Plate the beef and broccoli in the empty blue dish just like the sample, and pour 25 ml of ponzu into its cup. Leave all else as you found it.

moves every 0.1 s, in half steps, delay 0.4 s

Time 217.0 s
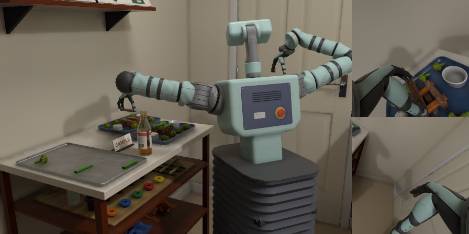C515 R636560708500600500465500594081t513490603i518589604m503590605e704542649 L437605700510598518585501447069t513502604i520421605m505419605e451555605

Lt499494500i500506500m500501500
hold
hold
L499496497t500493501i499504501
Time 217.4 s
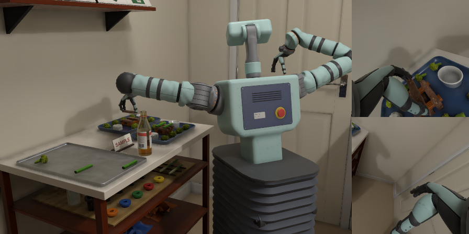C515 R636560707500600500465500594081t513490603i518589604m503590605e704542649 L438607701511598518585500447069t514503605i520421605m506420605e451556606

hold
hold
hold
hold
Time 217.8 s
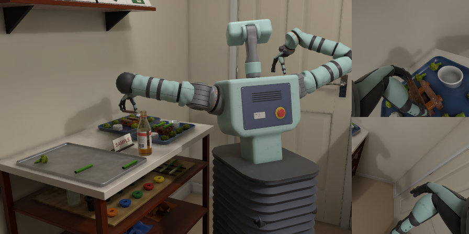C515 R636560708500600500465500594081t513490603i518589604m503590605e704542649 L438607701511598518585500447069t513503604i520422605m506420605e451556606

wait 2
L500506496
L502516497
L501524498
L500530500
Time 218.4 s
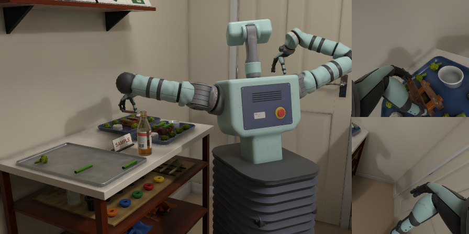C515 R636560708500600500465500594081t513490603i518589604m503590605e704542649 L438607701511598518585500447069t513502604i520421605m506420605e451556606

L501530498e500506509
L501524498
L501516498
L501508498t501496501i500504500
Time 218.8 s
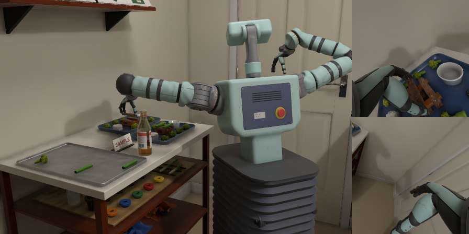C515 R636560708500600500465500594081t513490603i518589604m503590605e704542649 L438612701511598518585500447069t513502604i520421605m506420605e451557606

L501502498t500499500i500501500m500501500
Lt500501500i500499500m500499500
Lt500501500i500498500m500498500
Lt500501500i500498500m500497500
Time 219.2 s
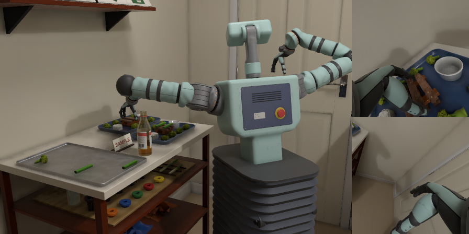C515 R636560708500600500465500594081t513490603i518589604m503590605e704542649 L438618701511598518585500447069t513502604i520421605m506420605e451559607

Lt500502500i500498500m500497500
Lt500504500i500496500m500495500
Li500496500m500497500
Lt500501500
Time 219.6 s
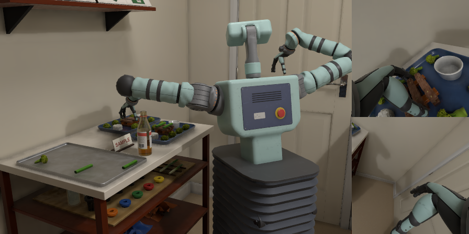C515 R636560708500600500465500594081t513490603i518589604m503590605e704542649 L438618701511598518585500447073t513504604i520419605m506419605e451559607

hold
hold
hold
L502474497
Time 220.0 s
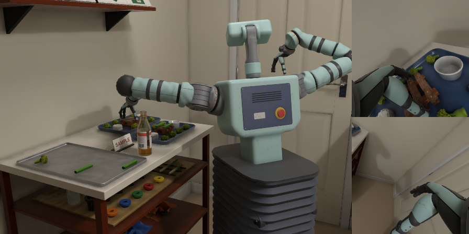C515 R636560708500600500465500594081t513490603i518589604m503590605e704542649 L438618701511598518585500447080t513508604i520414605m506414605e451559607

L499450490500498500500
L485440462500494500500
L472442432500486500500
L460460407500472500500
L453482391500462500500t499496500i500503500m499503500
L451494388500456500500t499490500i500509500m499509500
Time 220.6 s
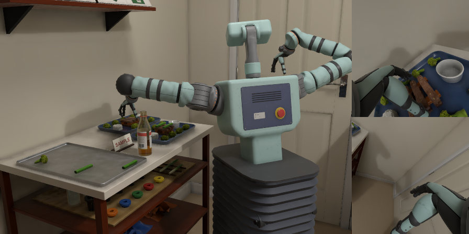C515 R636560708500600500465500594081t513490603i518589604m503590605e704542649 L438613700511598518585500447080t513508604i520414605m506414605e451557606

L451498388498452499500t500488500i500512500m500513500
L451498388498450499500t500496500i500501500m500502500
L452500386498448499500t500499500i500501500m500501500
L452500386498448499500t500498500m500501500
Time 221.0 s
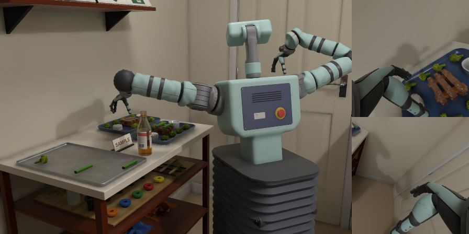C515 R636560707500600500465500594081t513490603i518589604m503590605e704542649 L429605682507598520594501465079t513507604i520415605m506415605e452551590

L450498385497448501500t500492500i500504500m500504500
L450498385499450502500t500497500i500501500m500502500
L450498385500450500500t500498500m500501500
L451498388498450499500t500496500i500503500m500503500
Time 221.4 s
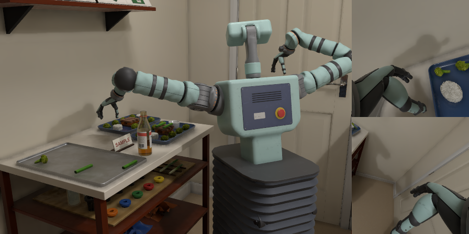C515 R636560708500600500465500594081t513490603i518589604m503590605e704542649 L418605657500598522600500501063t513498604i520422606m505422605e455547575

L452498389498450499500t499500500i500499500m500501500e511498476
L451498388499448502500t500502500i500502500m500501500
L451500388499450502500
L451500388498450499500
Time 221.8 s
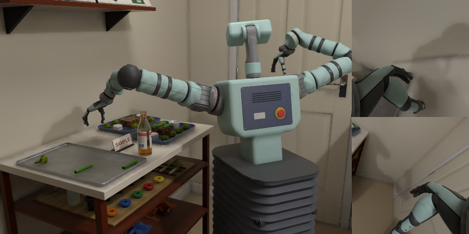C515 R636560708500600500465500594081t513490603i518589604m503590605e704542649 L406605632492598521592499539055t513493604i520425605m505425605e460544565

L451498390498450499500
L451496390497452501500
L451498390497456501500
L457502400499468502500
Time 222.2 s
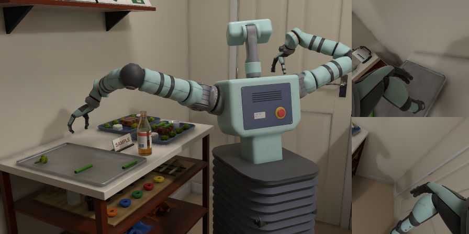C515 R636560707500600500465500594081t513490603i518589604m503590605e704542649 L395605607485598516571499571054t513493604i520427605m505427605e463543560

L464504413499480502500
L474512440499488502500
L486518467
L494512485
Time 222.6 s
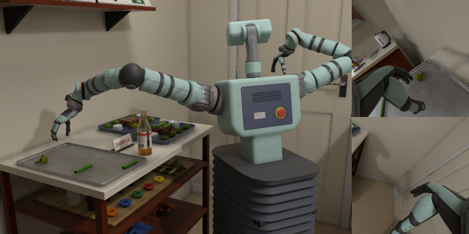C515 R636560708500600500465500594081t513490603i518589604m503590605e704542649 L383605583482598509540499591054t513494604i520427605m505427605e462543562

hold
hold
hold
hold
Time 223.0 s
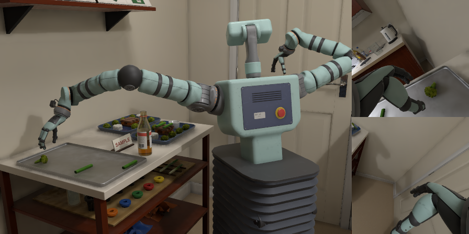C515 R636560707500600500465500594081t513490603i518589604m503590605e704542649 L377608569480598507531499595054t513494604i520427605m505427605e461545564

hold
L503498499
L504498500
hold
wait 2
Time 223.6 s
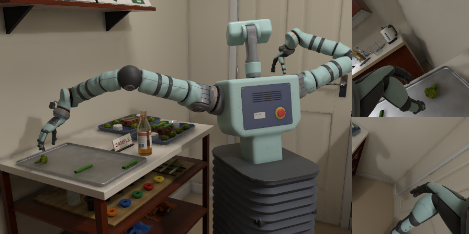C515 R636560707500600500465500594081t513490603i518589604m503590605e704542649 L377609569480598507531500595054t513494604i520427605m505427605e461545564

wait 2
L489508503
L476524507
L473544508
L476554507500498500500
L486546504
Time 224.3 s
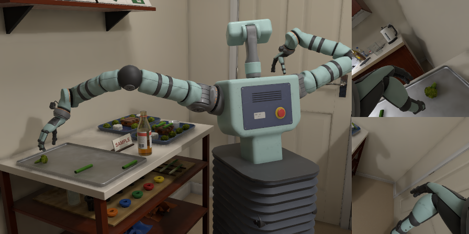C515 R636560708500600500465500594081t513490603i518589604m503590605e704542649 L377609569480598507531500595054t513494604i520427605m505427605e461545564

L498530499
L504512497
hold
hold
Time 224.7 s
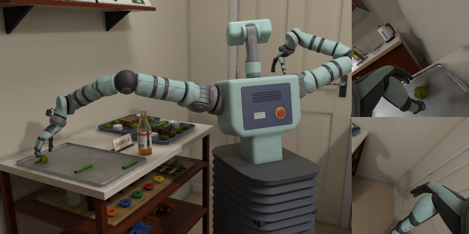C515 R636560708500600500465500594081t513490603i518589604m503590605e704542649 L371619571481598507530499595054t513494604i520427605m505427605e455550572

Lt500497500i500502500m500503500
Lt500492500i500508500m500508500
L503498499t500488500i500511500m500512500
Lt500489500i500512500m500512500
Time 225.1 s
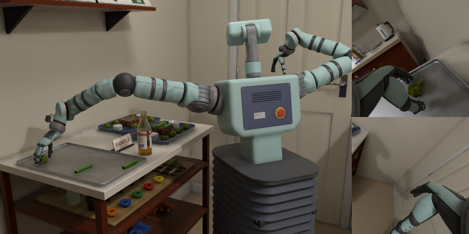C515 R636560707500600500465500594081t513490603i518589604m503590605e704542649 L371623571480598507530499595054t513494604i520427605m505427605e454552574

Lt500490500i500511500m500511500
Lt500495500i500506500m500505500
Lt500499499i500501499m500501499
Lt500497499i500501499m500501499
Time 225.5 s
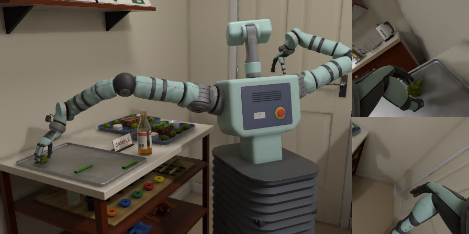C515 R636560708500600500465500594081t513490603i518589604m503590605e704542649 L371624571480598507530499595040t513487605i520434606m505434605e454552574

Lt500496499
Lt500494500i500503500m500503500
hold
hold
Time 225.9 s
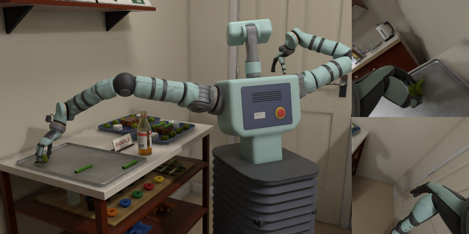C515 R636560707500600500465500594081t513490603i518589604m503590605e704542649 L371623571480598507530499595029t513483605i520441606m505441606e454552574

hold
L501472498
L503448502500502500500
L518428521500512500500
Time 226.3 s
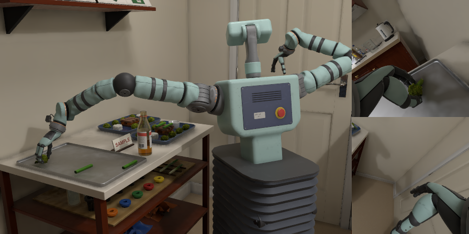C515 R636560708500600500465500594081t513490603i518589604m503590605e704542649 L371623571480598507530499595029t513483605i520441606m505441606e454552574

L535420545500524500500
L550434567500542500500e539472439
L559458583502558501500
L564478591502568501500
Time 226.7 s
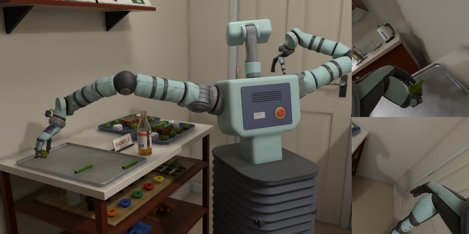C515 R636560708500600500465500594081t513490603i518589604m503590605e704542649 L371616572481598507532499595029t513482605i520441606m505441606e455550572

L564488591501570498500
L564494591501570498500
L564496591501570498500e516504475
L563498592501572498500t501495499m500503499e511510481
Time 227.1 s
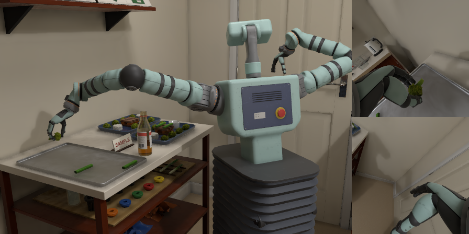C515 R636560707500600500465500594081t513490603i518589604m503590605e704542649 L382604588483598513563500578029t513482605i520441606m505441606e463544560

L563498592503572499500
L564498591503570499500
L565498593501570498500
L565498593501572498500
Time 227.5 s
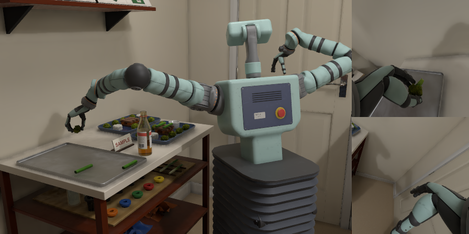C515 R636560708500600500465500594081t513490603i518589604m503590605e704542649 L396604608492598519594501534029t513482605i520441606m505441606e469542553

L563498592501572498500e480514519
L562498594503572499500e474516527
L564496595503570499500e470512538
L566498594501570498500e467508550
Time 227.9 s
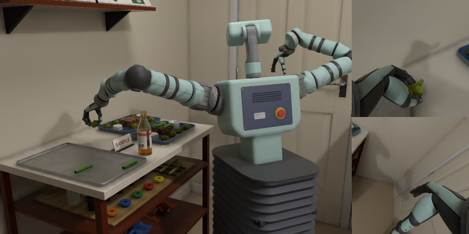C515 R636560708500600500465500594081t513490603i518589604m503590605e704542649 L410604629503598520598500481028t513482605i520441606m505441606e469544552

L565502593501566498500
L559514588503552499500
L550526571503534499500
L533534544500518500500
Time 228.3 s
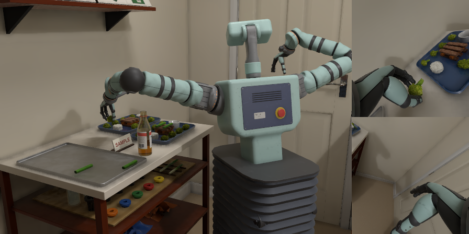C515 R636560707500600500465500594081t513490603i518589604m503590605e704542649 L424603649513598515575500434028t513482605i520441606m505441606e463546558

L515532518
L505518503
L504504497
hold
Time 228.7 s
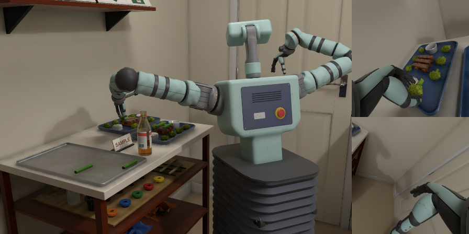C515 R636560708500600500465500594081t513490603i518589604m503590605e704542649 L436608667518598510548500412028t513482605i520441606m505441606e457548571

hold
hold
hold
hold
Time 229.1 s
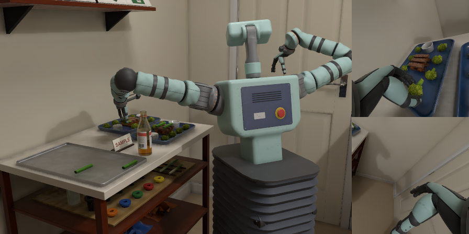C515 R636560707500600500465500594081t513490603i518589604m503590605e704542649 L437612668518598510547500412028t513482605i520441606m505441606e456548574

L501506498
L501516498
L500524500
L500530500
L501528498
L502524497
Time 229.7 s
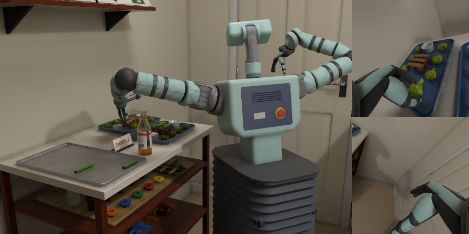C515 R636560708500600500465500594081t513490603i518589604m503590605e704542649 L437613668518598510547500412028t513482605i520441606m505441606e455548574

L501516498
L501510498t500497499m500502499
Lt500499500i500501500m500501500
Lt500501500i500499500m500499500
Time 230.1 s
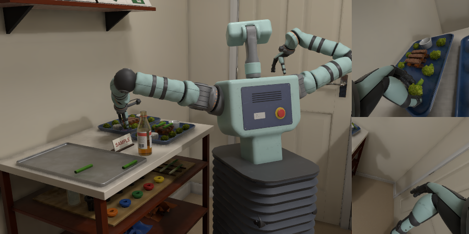C515 R636560708500600500465500594081t513490603i518589604m503590605e704542649 L437619668518598510547500412028t513482605i520441606m505441606e455549576

Lt500501500i500498500m500498500
Lt500502500i500497500m500498500
Lt500502500i500497500m500497500
Lt500503500i500496500m500496500
